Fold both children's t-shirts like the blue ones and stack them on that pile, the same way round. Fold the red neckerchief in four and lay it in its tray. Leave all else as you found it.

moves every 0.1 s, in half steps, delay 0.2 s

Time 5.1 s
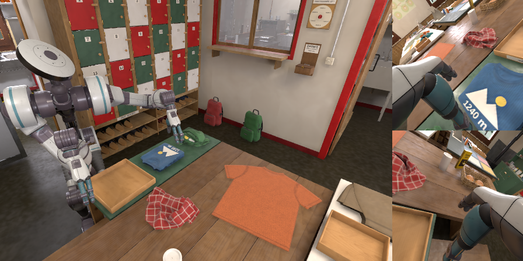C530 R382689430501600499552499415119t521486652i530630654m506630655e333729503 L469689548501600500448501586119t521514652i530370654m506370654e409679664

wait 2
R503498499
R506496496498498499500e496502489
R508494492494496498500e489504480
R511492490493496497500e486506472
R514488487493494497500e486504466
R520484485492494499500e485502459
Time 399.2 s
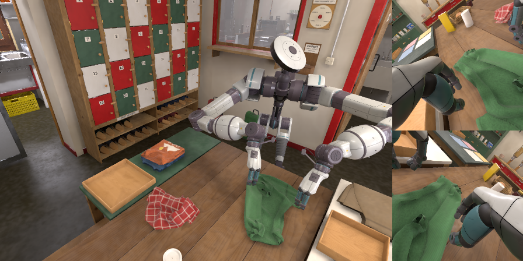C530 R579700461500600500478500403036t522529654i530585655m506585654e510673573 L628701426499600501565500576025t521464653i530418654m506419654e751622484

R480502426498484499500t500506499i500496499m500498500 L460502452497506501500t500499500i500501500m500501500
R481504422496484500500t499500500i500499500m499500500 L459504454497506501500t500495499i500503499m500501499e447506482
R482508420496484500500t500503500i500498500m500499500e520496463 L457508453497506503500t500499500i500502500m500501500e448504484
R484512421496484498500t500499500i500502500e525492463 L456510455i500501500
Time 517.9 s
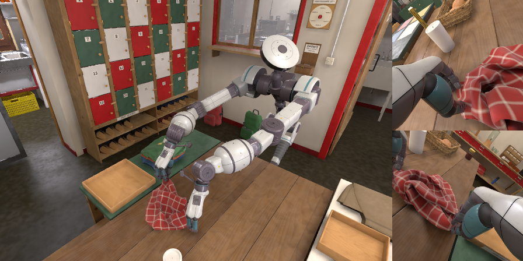C530 R465707474499600500439499421000t522547654i531564655m506562654e505671605 L504721414502599513520487597035t521470653i530415654m506414654e603648497

R542474538
R546478539
R549484543
R545490541
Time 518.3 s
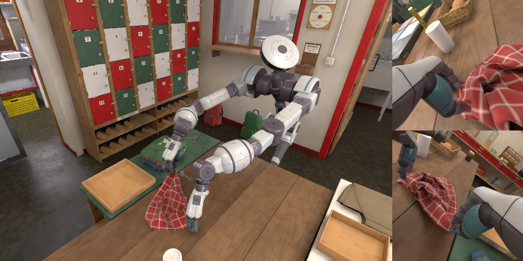C530 R474701482499600500439499421000t522547654i531564655m506562654e502672614 L503721414502599513520487597035t521470653i530415654m506414654e603649496

R541494537
R530498526e493500525 Li500496501
R520500515
R508500506
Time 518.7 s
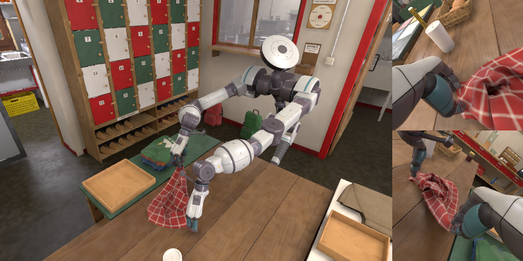C530 R483699490499600500439499421000t522547654i531564655m506562654e500674623 L504721414502599513520487597035t521470653i530415654m506414654e603649496

hold
hold
hold
Li501496501
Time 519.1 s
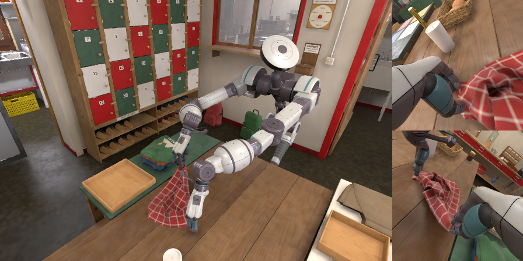C530 R485699492499600500439500421000t522547654i531564655m506562654e499674625 L503721414502599513520487597035t521470653i530415655m506414654e603649496

R499502497
R499504497
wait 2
Li500495501
hold
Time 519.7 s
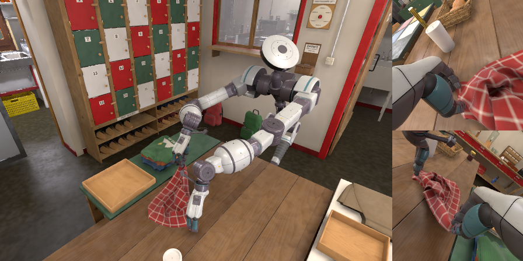C530 R485699492500600500439500421000t522547654i531564655m506562654e500674625 L504721414502599513519487597035t521470653i530415655m506414654e603649496

hold
R500500500
R503500503
R506498507
R508498508
R508498508
R506498507
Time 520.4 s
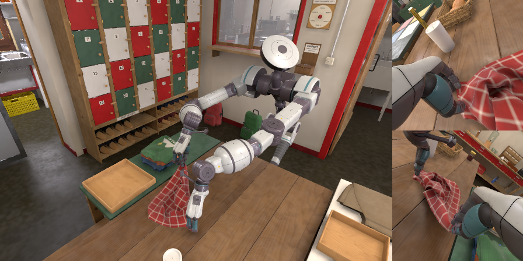C530 R486699493500600500439500421000t522547654i531564655m506562654e499674626 L504721414502599513520487597035t521470653i530415655m506414654e603649496

R506498507
R506498507
R508500508
R508500508
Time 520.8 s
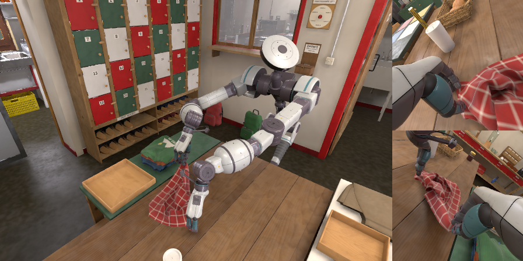C530 R488698495499600500439500421000t522547654i531564655m506562654e499674627 L504721414502599513520487597035t521470653i530415655m506414654e603649496

R508500508
R507498505
R507498505
R508498508
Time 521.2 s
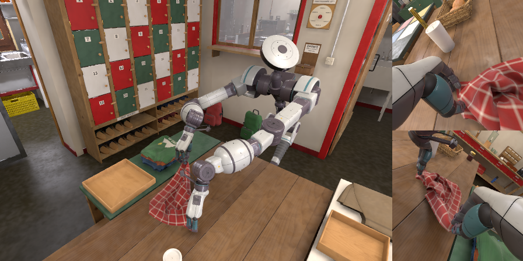C530 R489697496499600500439500421000t522547654i531564655m506562654e499674629 L504721414502599513520487597035t521470653i530415655m506414654e603649496

R508498508
R506498507
R506498507
R506498507
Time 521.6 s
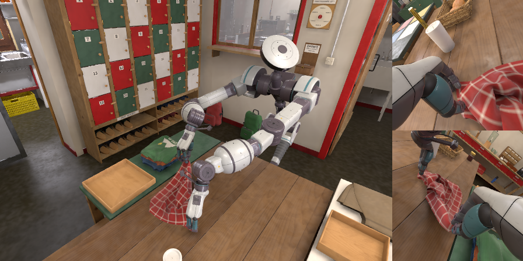C530 R491696498499600500439500421000t522547654i531564655m506562654e499675630 L504721414502599513520487597035t521470653i530415655m506414654e603649496

R506498507
R506498507
R508498508
R508498506
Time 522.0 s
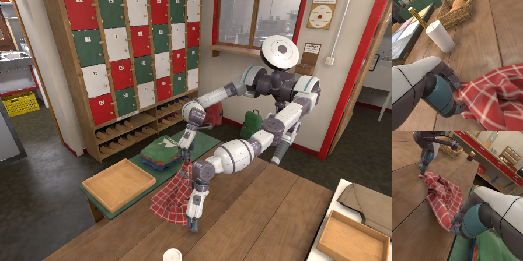C530 R492696500500600500439500421000t522547654i531564655m506562654e498675631 L504721414502599513520487597035t521470653i530415655m506414654e603649496

R507498505
R506498507
R508498508
R508498508 Li500495500
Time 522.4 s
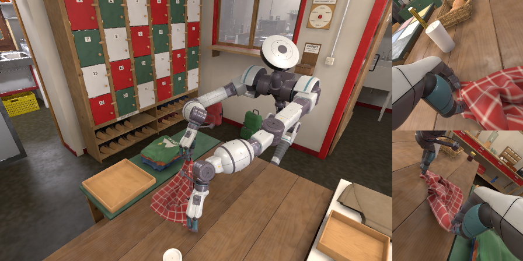C530 R494695501500600500439500421000t522547654i531564655m506562654e498675632 L504721414502599513520487597035t521470653i530415655m506414654e603649496

R506498507
R506498507
R508498508e496494509
R508498508
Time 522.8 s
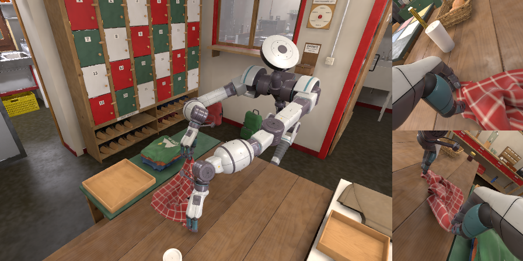C530 R496694503499600500439500421000t522547654i531564655m506562654e498675634 L503721414502599513520487597035t521470653i530414654m506414654e603649496

R506496507 Li500496501
R507498505
R508498506
R508498508
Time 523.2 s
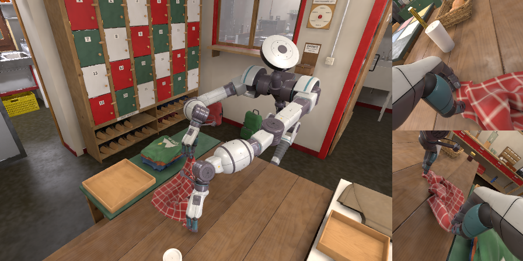C530 R497693505499600500439500421000t522547654i531564655m506562654e498674635 L503721414502599513520487597036t521470653i530414654m506414654e603649496

R508498508 Li500496502
R506498507
R506498507
R508498508 Li500496501
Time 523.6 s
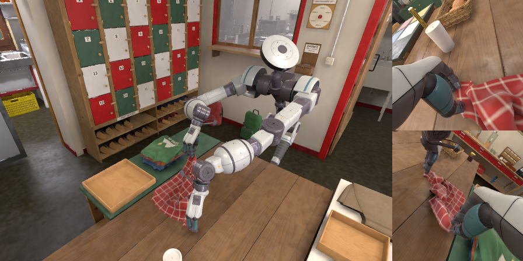C530 R499693507499600500439500421000t522547654i531564655m506562654e497674637 L503721414502599513520487597035t521470653i530414654m506414654e603649496

R508498508
R506498507
R506500507
R508500506 Li501496500
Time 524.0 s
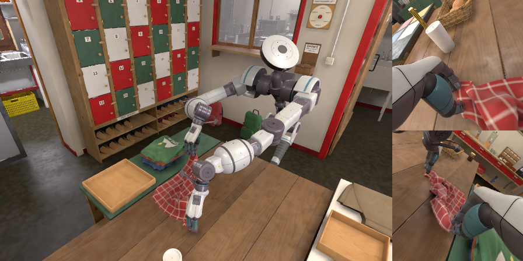C530 R501692509500600500439500421000t522547654i531564655m506562654e497674638 L503721414502599513520487597035t521470653i530414655m506414654e603649496

R508498506
R506498507
R506498507
R508498508499500497500
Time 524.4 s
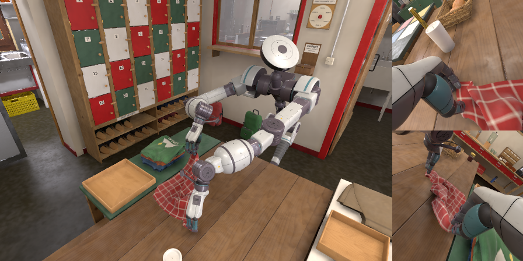C530 R503691510500600500439500421000t522547654i531564655m506562654e497674639 L504721414502599513520487597035t521470653i530414654m506414654e603649496

R508498508
R506498507
R505498504
hold
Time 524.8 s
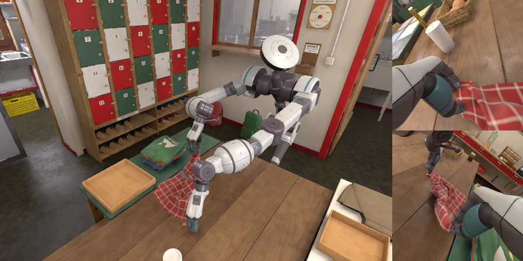C530 R504691512501600500439500421000t522547654i531564655m506562654e497675640 L504721414502599513519487597035t521470653i530414654m506414654e603649496

R500500500 Li500497501
hold
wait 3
R506504501499500502500
R515506504
